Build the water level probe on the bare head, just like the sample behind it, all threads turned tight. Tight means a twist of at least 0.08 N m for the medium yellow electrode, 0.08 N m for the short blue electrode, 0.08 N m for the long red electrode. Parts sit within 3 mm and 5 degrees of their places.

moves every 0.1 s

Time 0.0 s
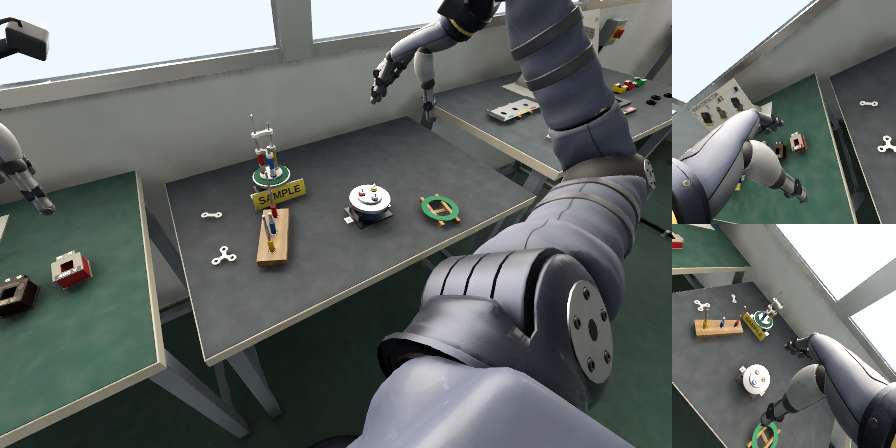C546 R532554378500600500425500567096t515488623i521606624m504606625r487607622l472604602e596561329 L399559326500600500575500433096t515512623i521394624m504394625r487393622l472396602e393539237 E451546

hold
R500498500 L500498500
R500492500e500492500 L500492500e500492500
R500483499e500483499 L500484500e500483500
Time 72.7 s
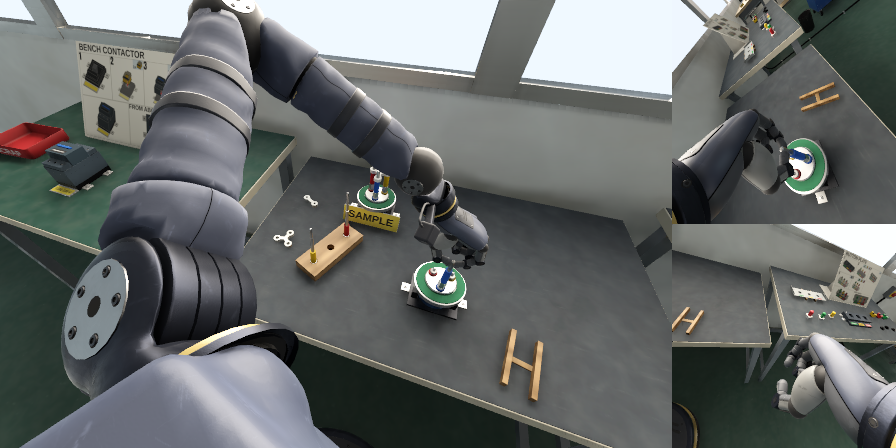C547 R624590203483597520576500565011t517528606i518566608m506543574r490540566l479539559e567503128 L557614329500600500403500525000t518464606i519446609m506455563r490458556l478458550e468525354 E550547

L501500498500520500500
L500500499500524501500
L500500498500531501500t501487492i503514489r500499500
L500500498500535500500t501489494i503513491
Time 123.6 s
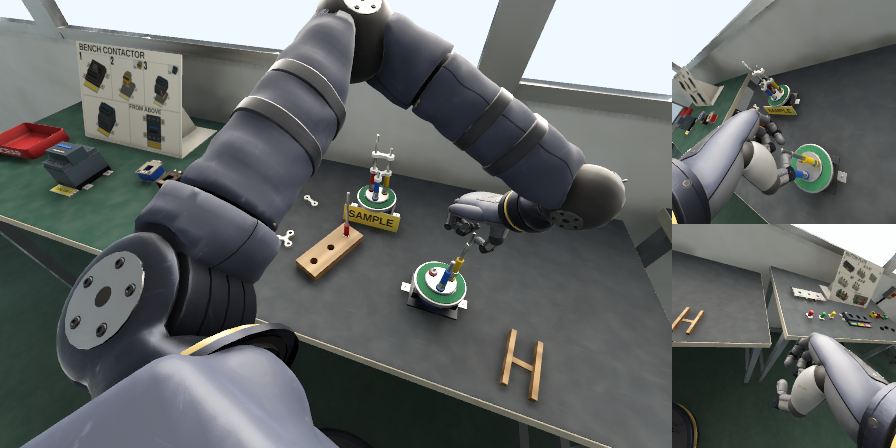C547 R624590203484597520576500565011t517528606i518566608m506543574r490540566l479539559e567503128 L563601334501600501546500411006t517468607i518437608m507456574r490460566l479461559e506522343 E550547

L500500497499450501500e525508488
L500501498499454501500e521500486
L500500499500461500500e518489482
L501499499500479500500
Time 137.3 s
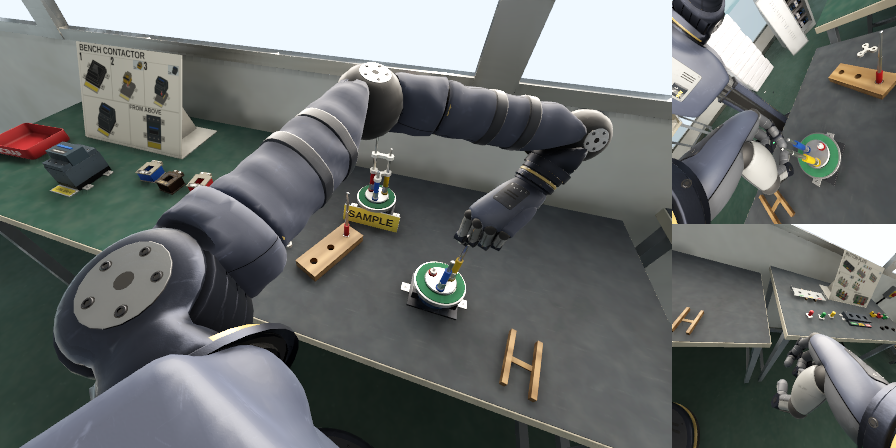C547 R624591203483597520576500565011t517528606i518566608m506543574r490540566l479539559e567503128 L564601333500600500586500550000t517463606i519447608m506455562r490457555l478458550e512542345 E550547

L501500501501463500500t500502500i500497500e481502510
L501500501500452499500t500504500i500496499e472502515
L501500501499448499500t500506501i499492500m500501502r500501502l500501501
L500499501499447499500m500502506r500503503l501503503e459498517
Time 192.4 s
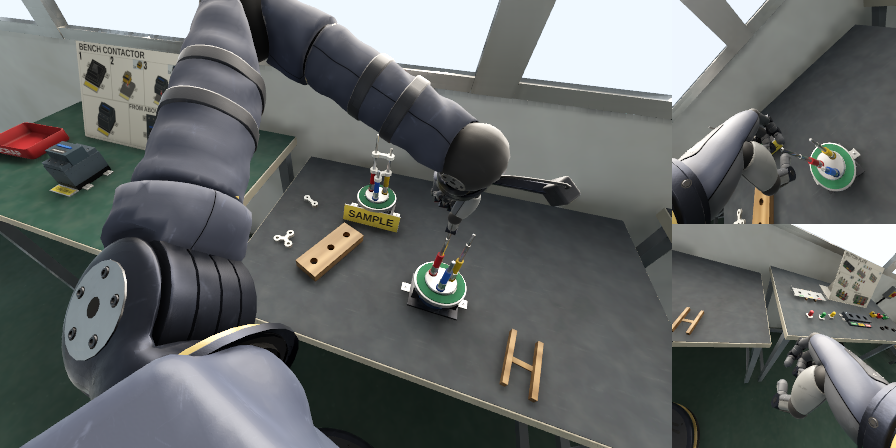C547 R624590203484597519576500565011t517528606i518566608m506543574r490540566l479539559e567503128 L554593338501600499464500407007t518468606i518437608m507457574r490459566l479461560e474519351 E550547

L499501498500448501500
L499500498500448501500
L500500498500447501500e544495484
L500501498499447501500e539495483
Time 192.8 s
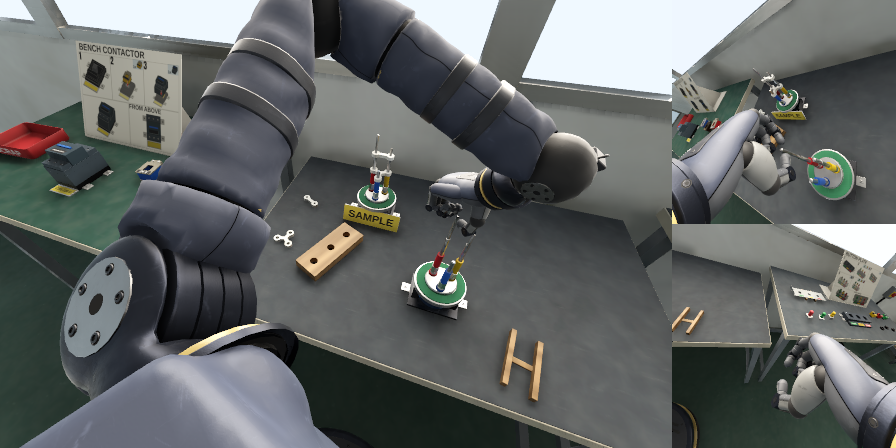C547 R624590203484597519576500565011t517528606i518566608m506543574r490540566l479539559e567503128 L554593338501600501542500409007t518468606i518437608m507457574r490459566l479461560e495516345 E550547

L500500497499448501500
L500500497499448501500e525508492
L501500499499460501500e517503492
L500500500500481500500
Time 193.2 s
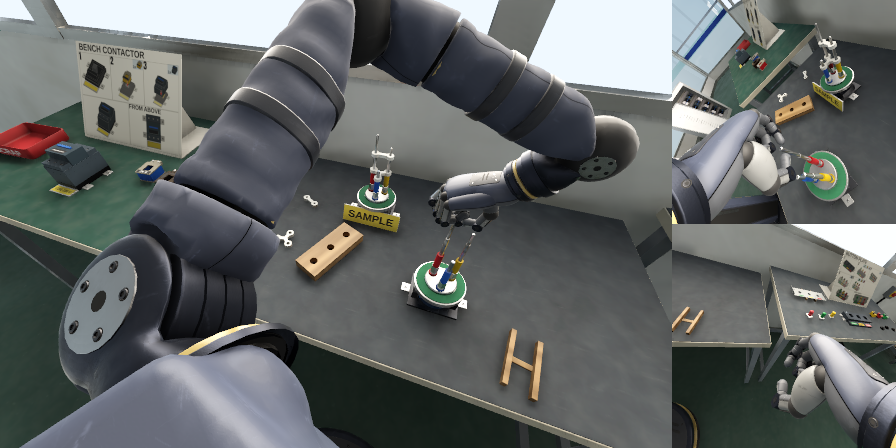C547 R624590203483597519576500565011t517528606i518566608m506543574r490540566l479539559e567503128 L554593337500600500589500454007t518468606i518437608m507457574r490459566l479461560e505517340 E550547

L499500500500496500500
hold
L500500500
Lt500495500i500505500
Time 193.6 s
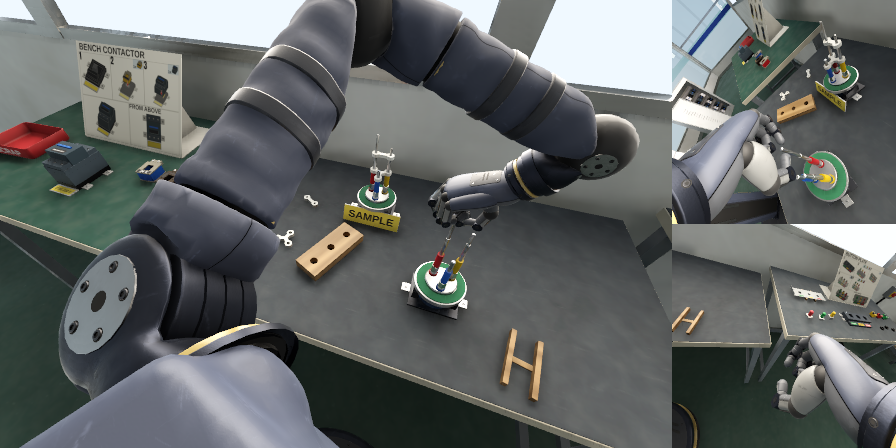C547 R624590203483597520576500565011t517528606i518566608m506543574r490540566l479539559e567503128 L554593337500600500589500454006t518468606i518437608m507457574r490459566l479461560e506517340 E550547

L501500500500500500500
Li501505500
Li501505500
Li501505500
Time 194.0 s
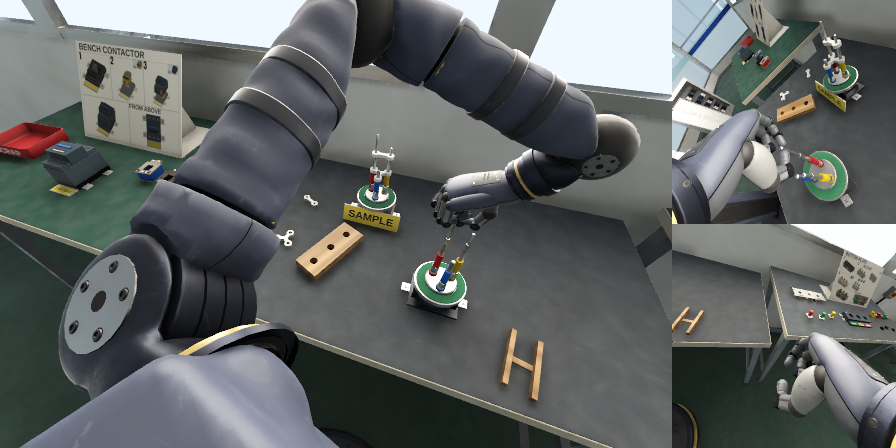C547 R624590203483597520576500565011t517528606i518566608m506543574r490540566l479539559e567503128 L554593337500600500589500455000t518464606i519444608m507456574r490459566l479461560e506517340 E550547

Lt500499500i500505500
Lt500502500i500501500
Lt501496497i501506496m500500499r500500499l500500499
Lt501489493i502511492m500500497r500500497l500500497
Lt502485491i503514490l501500497
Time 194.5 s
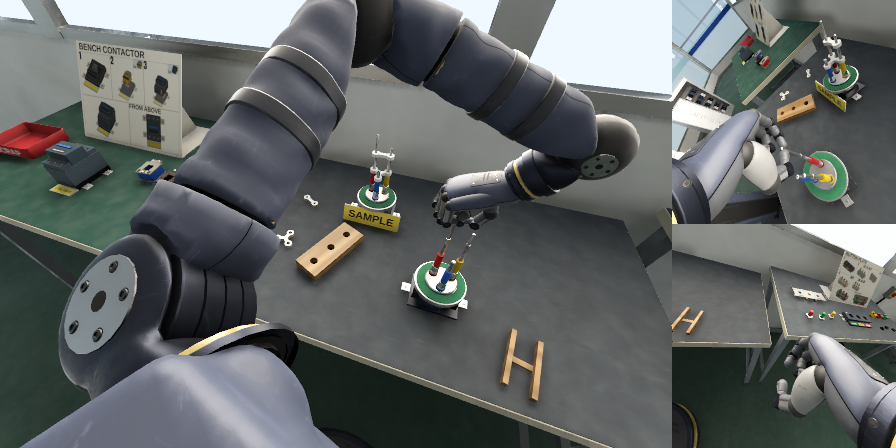C547 R624590203483597520576500565011t517528606i518566608m506543574r490540566l479539559e567504128 L554593337500600500589500455000t518463605i521446607m507456572r490459564l478461558e506517340 E550547

L500500500500512500500m500500497r500500497
L500500502500534500500t502485492i502515490m500500497r500500497l501499498
L499499502500549500500m500500497l501500498e479489505
L500500502500553499500m500500497r500500497l500500498
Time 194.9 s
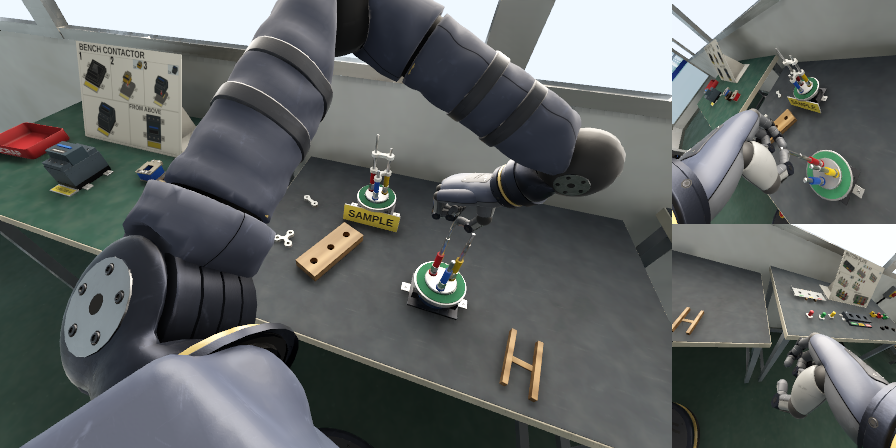C547 R624590203483597520576500565011t517528606i518566608m506543574r490540566l479539559e567504128 L554593338500600500552500415000t518462605i519446608m507456569r490459561l479460555e501514342 E550547

L500500502500553500500m500500497l500500498e467493510
L500500502500553500500m500500497r500499497l500500498
L501500502500553500500e455503514
L502500501500553500500i504516489m500500497r500499498l500499498e448517519
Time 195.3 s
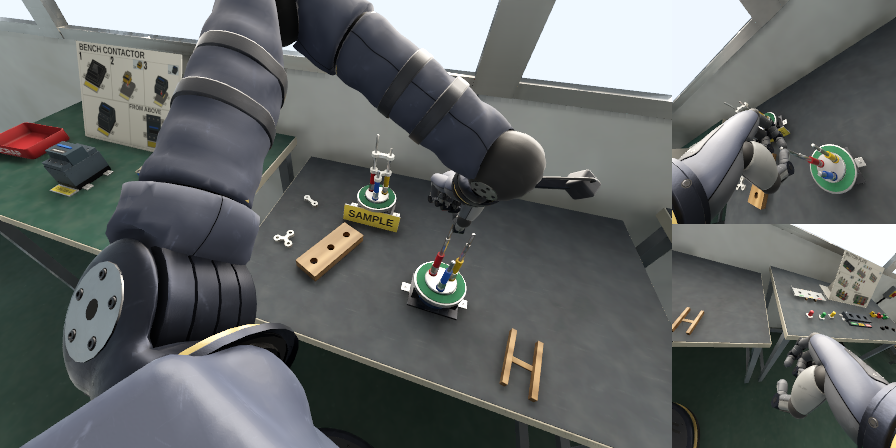C547 R624590203483597520576500565011t517528606i518566608m506543574r490540566l479539559e567504128 L554593338499600500473500404000t519462605i519446608m507456565r490459558l479460553e484513347 E550547

L502500501500553500500
L502500501499553500500m500499498r499499498
L502500501500550500500
L501500500500544499500r499499499l500499499e465516503
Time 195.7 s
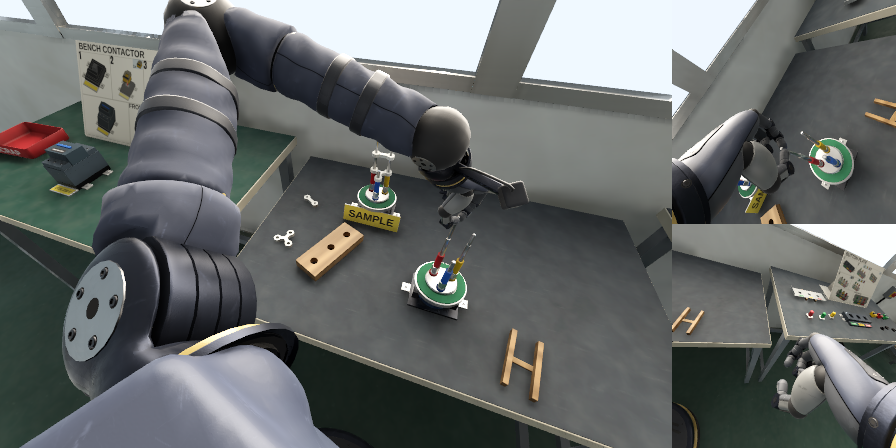C547 R624590203483597520576500565011t517528606i518566608m506543574r490540566l479539559e567504128 L555593338500600500413500450000t519462606i519446608m507455563r490458556l478459551e462524353 E550547

L501501500499540500500
L501501500499538500500
L501500500500536500500e491517503
L501500500500535500500e497525506
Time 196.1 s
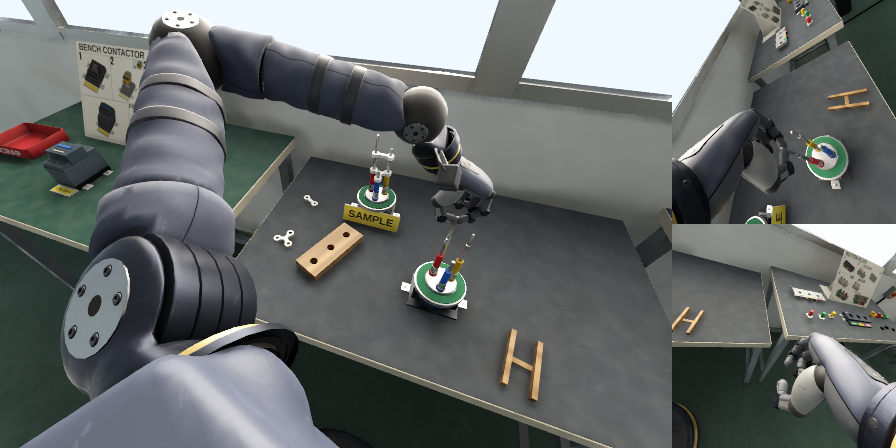C547 R624590203483597520576500565011t517528606i518566608m506543574r490540566l479539559e567503128 L555593338500600500400500505000t519462606i519446608m507455563r490458556l478458551e454530354 E550547

L501500499500536500500e502532508
L501500499500538500500e510533508
L501500499500541500500e518530507
L501501499500546500500
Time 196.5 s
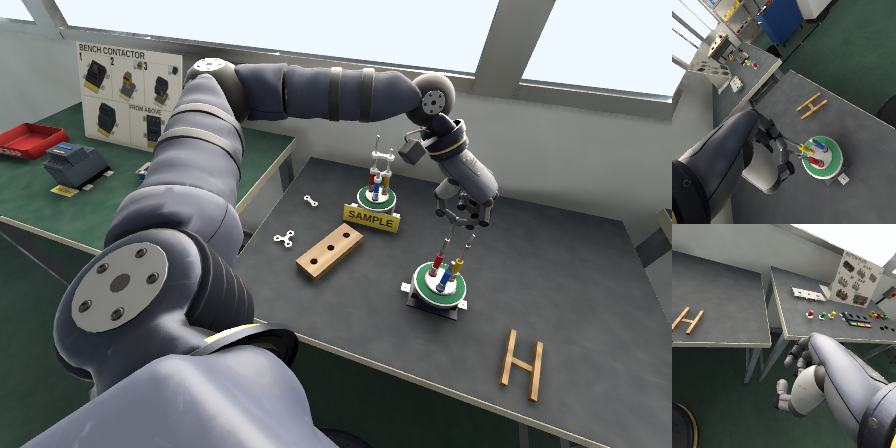C547 R624591203484597520576500565011t517528606i518566608m506543574r490540566l479539559e567504128 L556594338500600500420500560000t519462606i519446608m507455563r490458556l478458551e458544357 E550547

L500501499500551500500
L500501498500553500500
L500501498500554500500e548501498
L499501499501554500500
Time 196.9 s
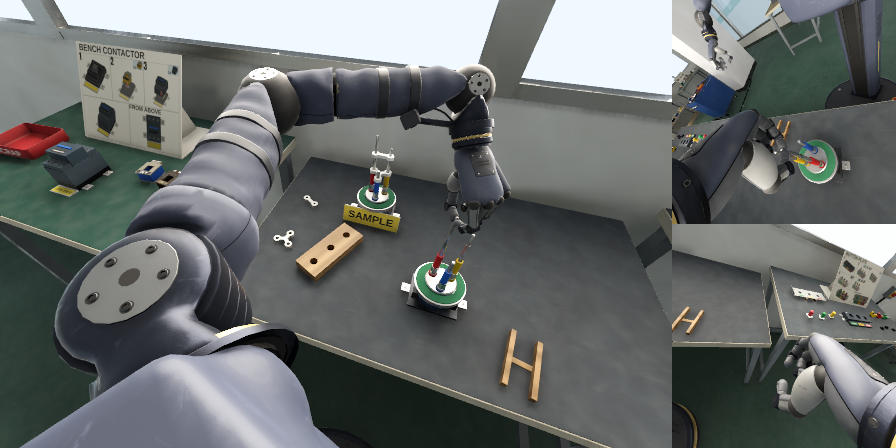C547 R624590203483597519576500565011t517528606i518566608m506543574r490540566l479539559e567503128 L556594337501600499489501599000t519462606i519446608m507455563r490458556l478458551e476547358 E550547

L499501499501554501500e549493491
L499501499501554501500
L499501499502553500500t500486491i504516488r500499500e539490488
L498501499502553500500e535473485
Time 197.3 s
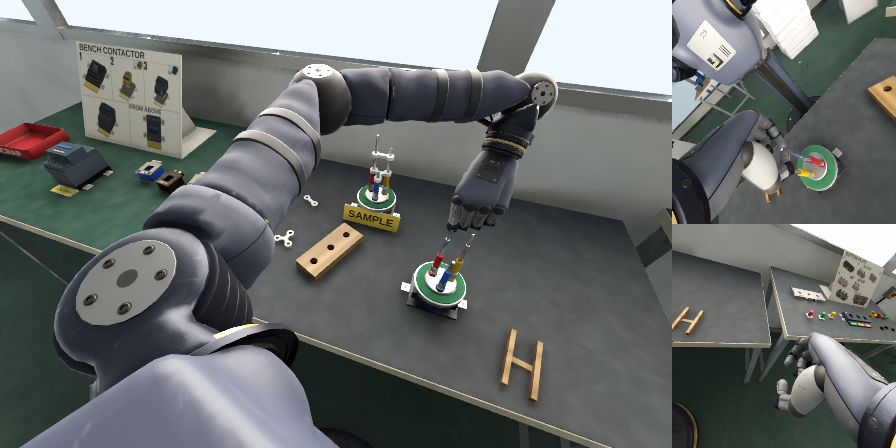C547 R624591203484597520576500565011t517528606i518566608m506543574r490540566l479539559e567504128 L555594336501600499565500576000t519462606i519447608m507455563r490457556l478458551e495545353 E550547

L498500500501550500500e529463483
L499500500501531501500
hold
L500500501501502500500
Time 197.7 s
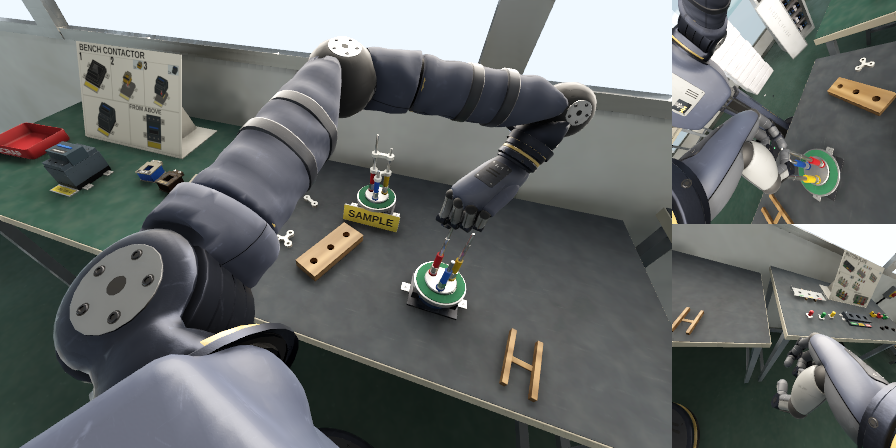C547 R624590203483597520576500565011t517528606i518566608m506543574r490540566l479539559e567504128 L555594336500600499589501546000t519463606i519447608m507455563r490457556l478458551e503536349 E550547

hold
hold
L500500500501492500500t500489494i503512491e496497501
L500500501500482499500t500496498i501505497
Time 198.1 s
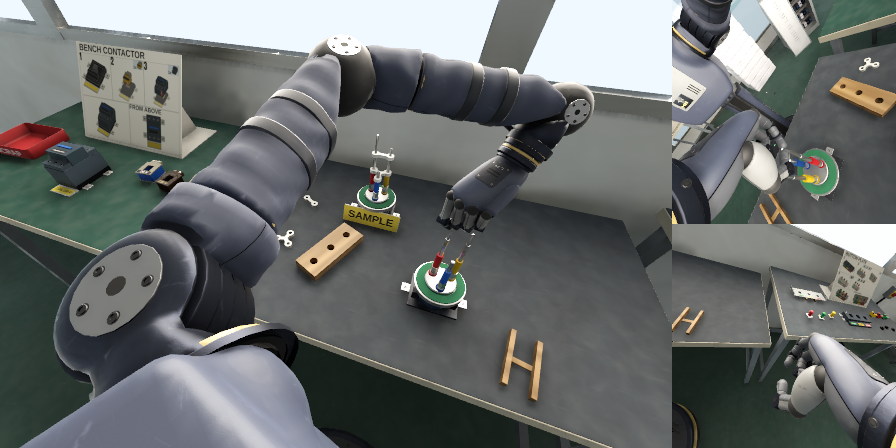C547 R624590203483597520576500565011t517528606i518566608m506543574r490540566l479539559e567504128 L555594336499600500586501550000t519463606i519447608m507455563r490457556l478458551e503535349 E550547

L501500501500467499500t500501500i500499500
L501500501500454500500t501502500i500498500e476502510
L501500501500449500500t501503500i500496500
L501500501500448500500t500504500i499496500e461499511
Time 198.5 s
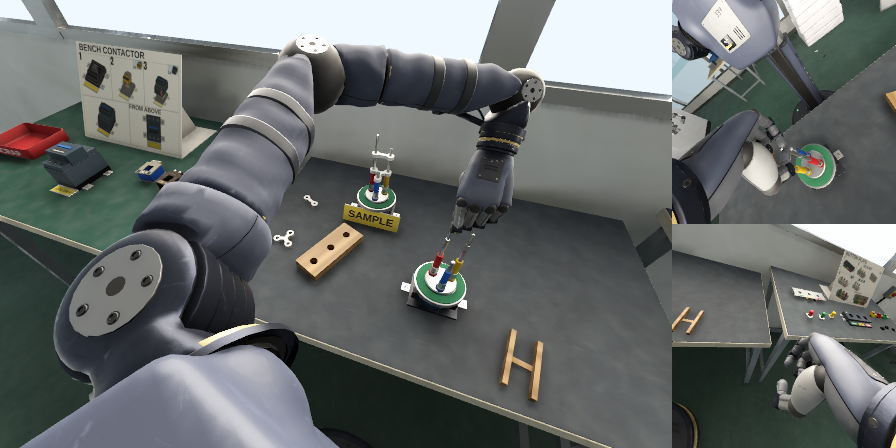C547 R624590203483597520576500565011t517528606i518566608m506543574r490540566l479539559e567504128 L556594337500600500531500595001t519465606i519443608m507455563r490457556l478458551e493536353 E550547

L500500501500448499500t499506502i499493500m500501505r500502503l500502504
L500499502500448499500t499503501m500502507r500501503l500501503e453495507
L500499502500448499500m500501509r500502506l501502506
L499500502500448499500r500501504l501500503
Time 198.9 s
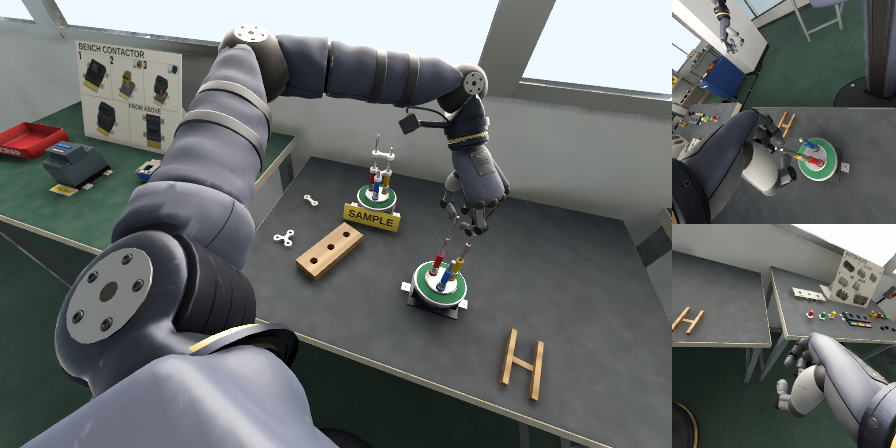C547 R624590203483597520576500565011t517528606i518566608m506543574r490540566l479539559e567504128 L556594338499600501454499589007t518469607i518437608m507457571r490459561l478460555e473534356 E550547

L499500501500449499500m499499504l500500503e457489497
L499499501500451499500t499500500r500500502l500500502
L499499500500457499500r500500502
L499499500500463499500m500500501r500500502e484478491
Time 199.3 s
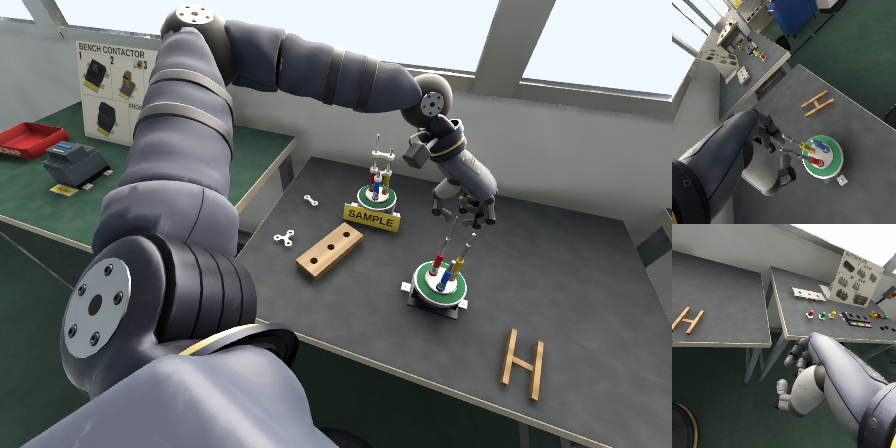C547 R624590203483597520576500565011t517528606i518566608m506543574r490540566l479539559e567504128 L556594338500600500407500538007t517469607i518437608m506456573r490459564l478460558e458529354 E550547

L499500500500466500500r500500502l501500501
L499500500500468500500
L499500500500470500500l500500501e502482493
L499500500500471500500r500501501e502497499
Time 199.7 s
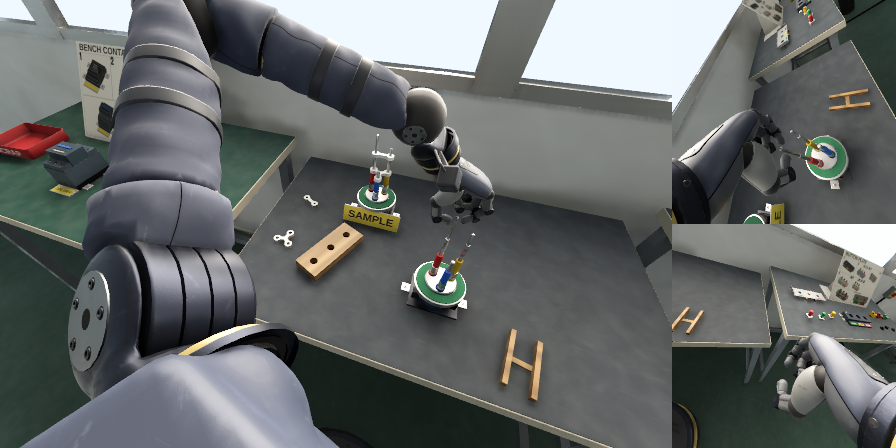C547 R624590203483597520576500565011t517528606i518566608m506543574r490540566l479539559e567504128 L555594338500600500400500491007t517469607i518437608m506457574r490459565l478460559e457518350 E550547

L499500500500470500500e504509504
L500500501500464500500e510514507
L500500501500459500500e519514508
L500499500500455500500
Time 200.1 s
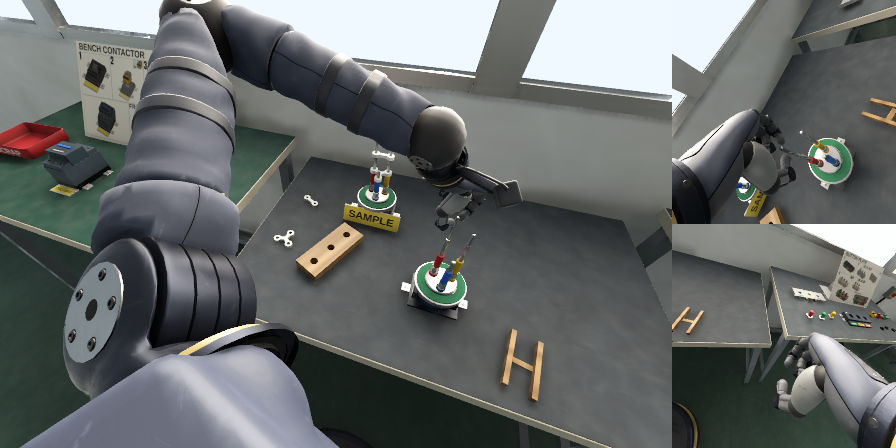C547 R624590203484597520576500565011t517528606i518566608m506543574r490540566l479539559e567504128 L555594338500600499416499446007t517469607i518437608m506457574r490460566l478460559e461523353 E550547

L499500499500451500500
L499500498501449500500e552483491
L499500499500448501500
L500500499500447501500e553490486
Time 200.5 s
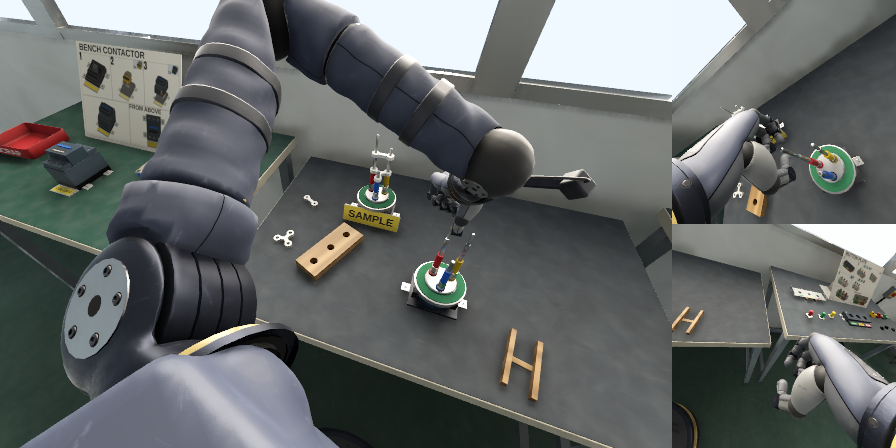C547 R624590203483597520576500565011t517528606i518566608m506543574r490540566l479539559e567503128 L554593338501600500487500401007t517469607i518437608m506457574r490460566l478460559e481518350 E550547

L499501498500447501500
L499500498500448501500e543495484
L499500498499448502500
L500500497499447501500e530504488
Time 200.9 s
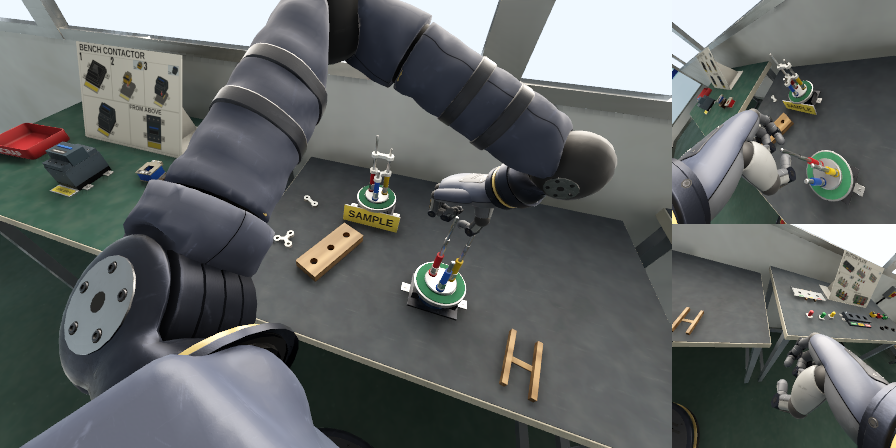C547 R624591203484597520576500565011t517528606i518566608m506543574r490540566l479539559e567503128 L554594337500600500562500422007t517469607i518437608m506457574r490460566l478460559e499517344 E550547

L501501497499448501500e525499486
L501500499499464501500
L500499500500486500500
hold
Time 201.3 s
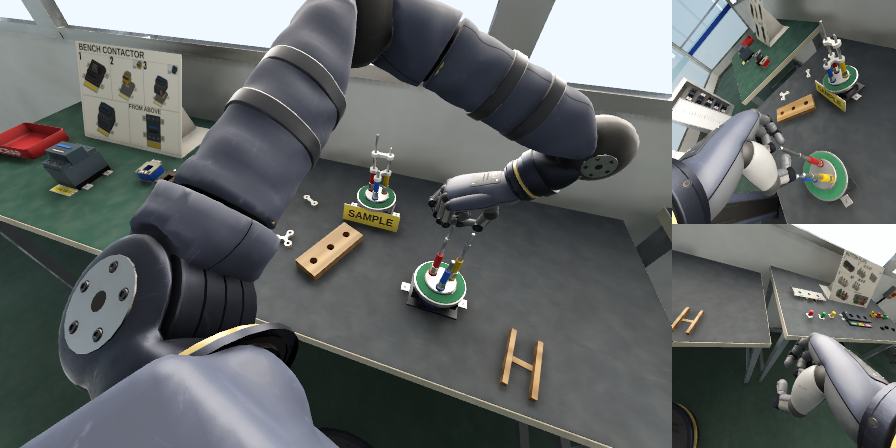C547 R624590203483597520576500565011t517528606i518566608m506543574r490540566l479539559e567503128 L554593337500600500589500455007t517469607i518437608m506457574r490460566l478460559e506517340 E550547

hold
Lt500498500i500502500
L501500500t500495500i500506500
hold
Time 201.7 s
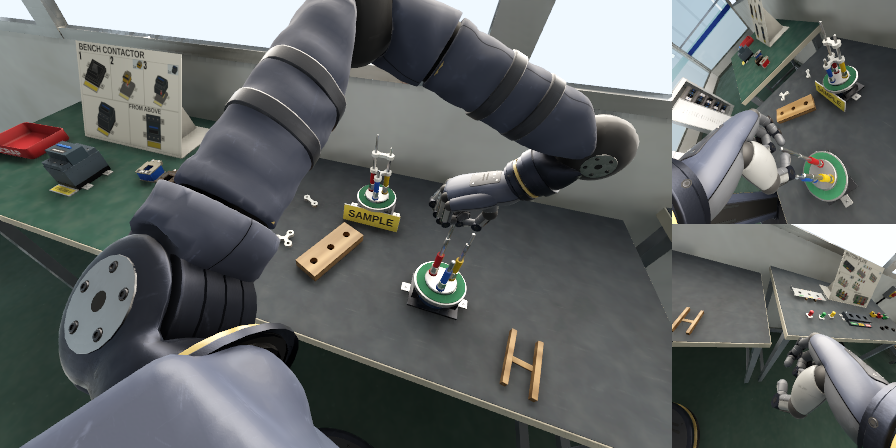C547 R624590203483597520576500565011t517528606i518566608m506543574r490540566l479539559e567504128 L554593337500600500589500454003t517466607i518440609m506457574r490460566l478460559e506517340 E550547

Li501506500
Li501506500
Li501506499
Lt500498500
Lt501498498i501504497
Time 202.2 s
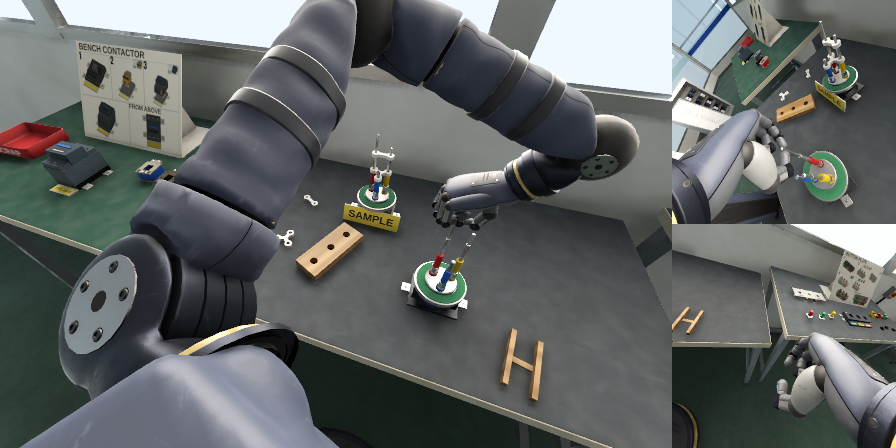C547 R624590203483597520576500565011t517528606i518566608m506543574r490540566l479539559e567504128 L554593337500600500589500454000t517464607i519446609m506457574r490460566l478460559e506517340 E550547

Lt502491494i502510493m500500497r500500497l501500498
Lt502486490i503515489
Lt502486491m500500497r500500497l501499497
L500499500500516500500t501485491i503516489m500500497r500500497e496493499
L500499501500538500500t501490494i502512493m500500497r500500497l501500498
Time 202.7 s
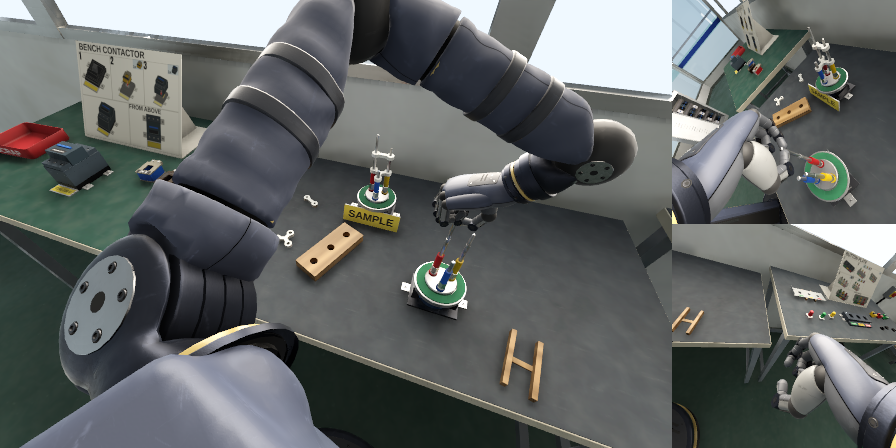C547 R624590203483597520576500565011t517528606i518566608m506543574r490540566l479539559e567504128 L554594337500600500579500439000t518463606i519447608m506456570r490460562l479460556e505516340 E550547

L500500501500550499500t501491495i502511494m500500497r500500497l500500498
L500500502500553499500t501489494i502512492m500500497r500500497l500500498e471490508
L501500502500553500500t501487493i503514491m500500497l500500498
L501500501500553500500t501486492i503515490m500500497r500499497l500499498
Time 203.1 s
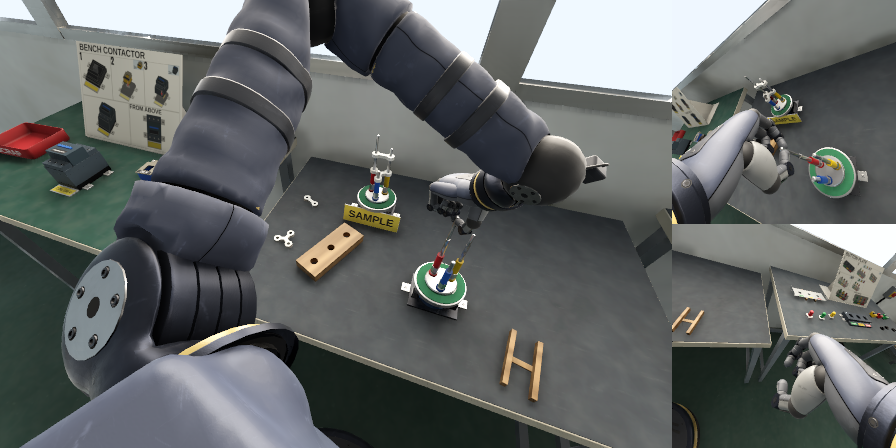C547 R624590203483597520576500565011t517528606i518566608m506543574r490540566l479539559e567504128 L554594338500600500510500401000t518463606i519447608m506456566r490460559l479460553e494512344 E550547

L501500501500553500500t501485491i503516489m500500497l500499498
L501500501500553500500m500499498l500499498e446520520
L501500501500553500500m500499498r500499499
L502500501500553500500i503516488m500499499e446522511
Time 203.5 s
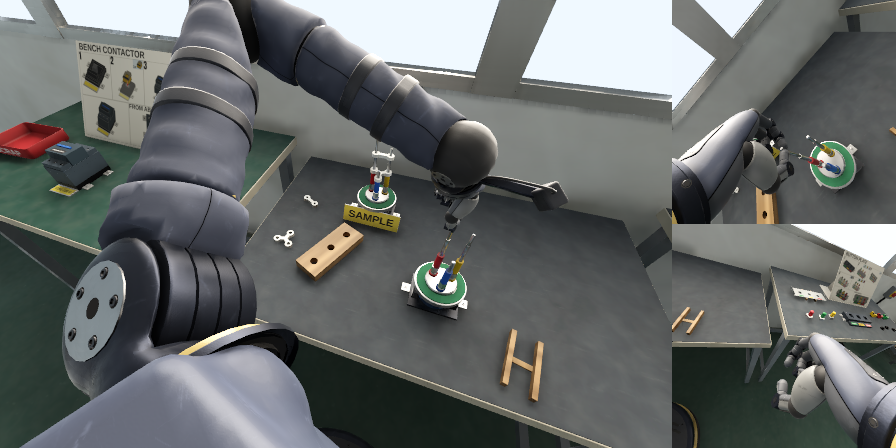C547 R624590203483597520576500565011t517528606i518566608m506543574r490540566l479539559e567504128 L555594338500600500434500424000t518463606i519447608m506455563r490459557l478459551e471520351 E550547

L502500500500549500500
L501500500499544500500r499498499
L501500500499540500500e476511501
L501500499500537500500
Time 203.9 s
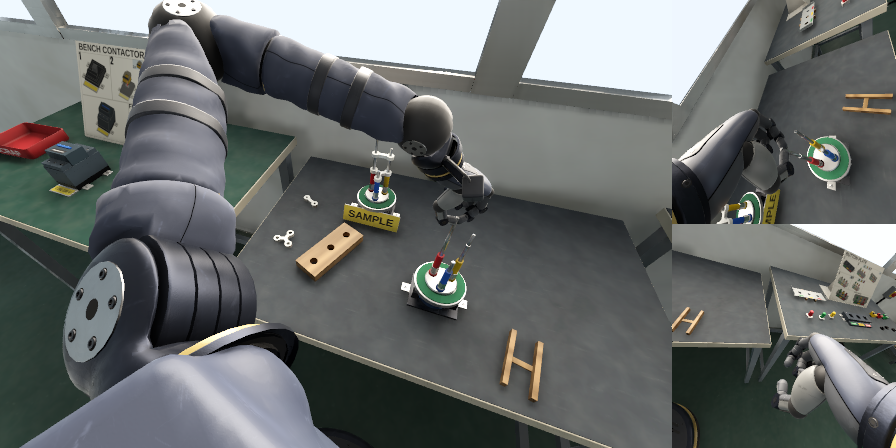C547 R624590203483597520576500565011t517528606i518566608m506543574r490540566l479539559e567504128 L555594338500600500402500481000t518463606i519447608m506455563r490457556l478458551e456526353 E550547

L501500499500535500500e492518504
L501500499499535500500e496528507
L500500499499537500500e503532508
L500500500500539500500
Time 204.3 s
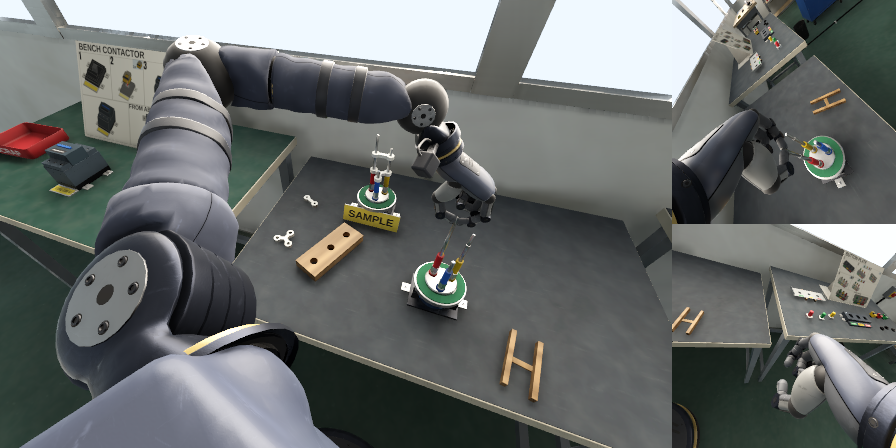C547 R624590203484597520576500565011t517528606i518566608m506543574r490540566l479539559e567504128 L556594338500600500406500535000t518463606i519447608m506455563r490457556l478458551e455537356 E550547

L500500499500541500500
L500500499501547500500
L500500499500552500500
L500500499500554500500
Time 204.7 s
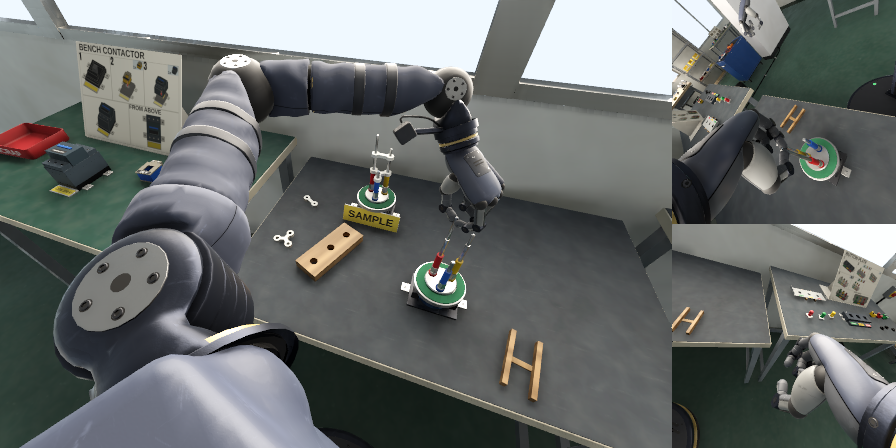C547 R624591203483597520576500565011t517528606i518566608m506543574r490540566l479539559e567504128 L556594337500600500454501589000t518463606i519447608m506455563r490457556l478458551e467543358 E550547

L500500499501554500500e550504498
L499500499501554501500
L499500499501554501500e548498491
L499500499501553500500
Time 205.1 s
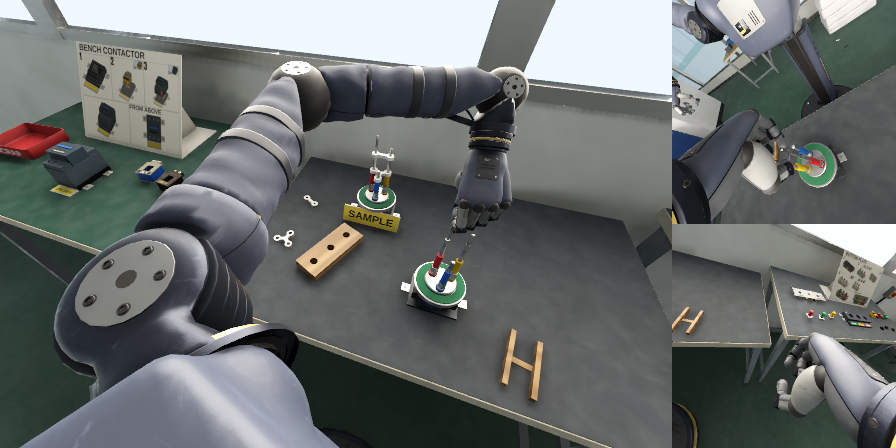C547 R624591203484597520576500565011t517528606i518566608m506543574r490540566l479539559e567504128 L556594337501600499534501594000t518463606i519447608m506455563r490457556l478458551e488545356 E550547

L498500499501553500500t501486492i503516489e540490487
L499500500502554500500t501485491i503516488e535475484
L499500500502547501500e527467483
L499500500502526501500
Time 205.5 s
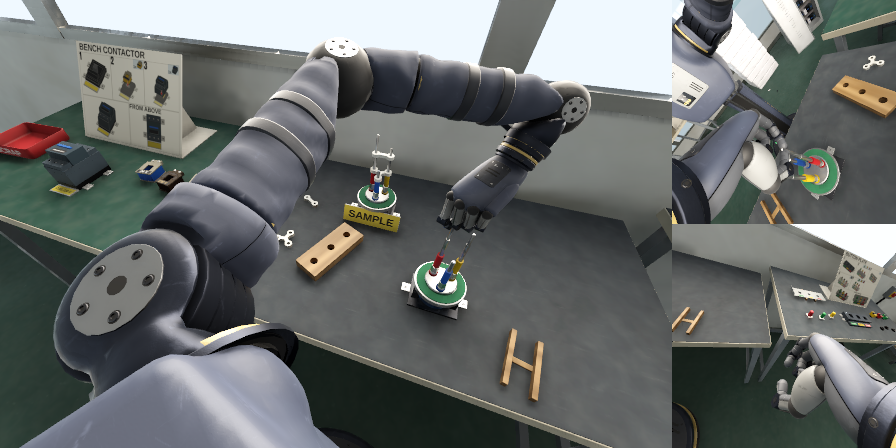C547 R624590203484597520576500565011t517528606i518566608m506543574r490540566l479539559e567503128 L555594336500600499587501549000t518463606i519447608m506455563r490457556l478458551e502536350 E550547

L500500501501508500500
hold
hold
L500500500501492500500t500490494i502511492
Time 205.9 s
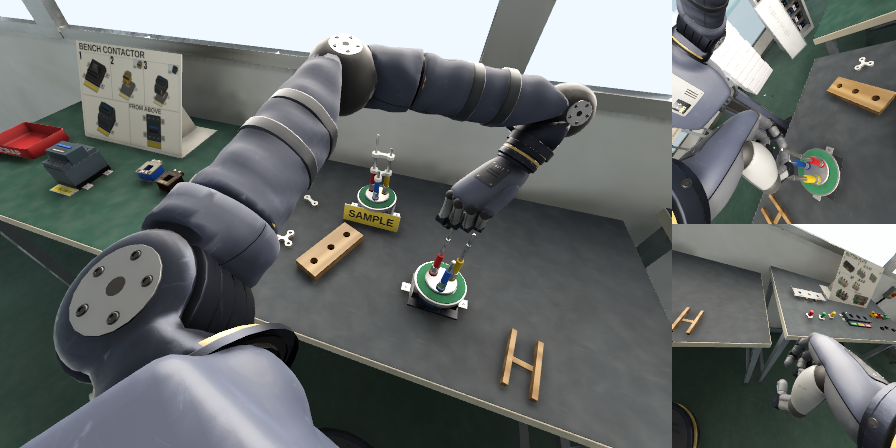C547 R624590203483597520576500565011t517528606i518566608m506543574r490540566l479539559e567504128 L555594336500600499588500548000t518463606i519447608m506455563r490457556l478458551e503535349 E550547

L501500501501482500500t500498499i500503499e493499503
L501500501501468500500t500501500i500499500
L501500501501455500500t501503500i500498500e475501510
L501500501500449499500t501504500i500496500
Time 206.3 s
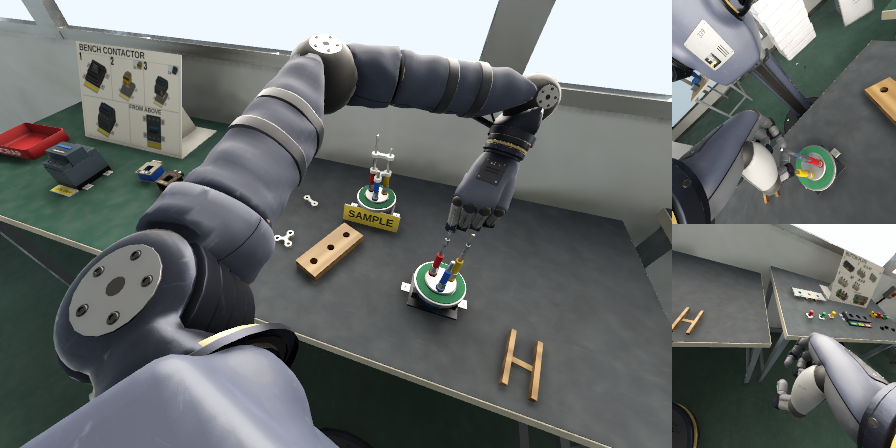C547 R624591203483597520576500565011t517528606i518566608m506543574r490540566l479539559e567504128 L555594337500600501550500587000t518465606i519445609m506455563r490457556l478458551e497536351 E550547

L501500502500447499500t500505500i499493500m500500501r500500501l500500501e460500512
L500500502499447500500i499492499m500501505r500502504
L500499501499448500500t499501500i499495499m500502507r500501503l501502505e453496507
L500499501500448499500m500502508r500502506l500501503
